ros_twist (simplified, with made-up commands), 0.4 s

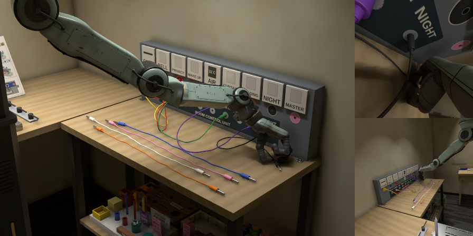R 743 -349 801, -25 -37 -90, 82 -57 1, 7, tips 22 38 128, 24 75 130, 8 52 89, -14 49 80. Camera -502 -1263 1620, 60 70 -39, 76 -66 0

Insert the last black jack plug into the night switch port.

twist: {linear: {x: 0.000, y: 0.000, z: 0.001}, angular: {x: 0.01, y: 0.01, z: 0.00}}
gripper: {position: 0.000}
thumb: {thumb_x: 0.000, thumb_y: 0.013, thumb_z: 0.000}
index: {index_x: 0.001, index_y: -0.013, index_z: 0.000}
middle: {middle_x: 0.000, middle_y: 0.000, middle_z: 0.000}
ring: {ring_x: 0.000, ring_y: 0.000, ring_z: 0.000}
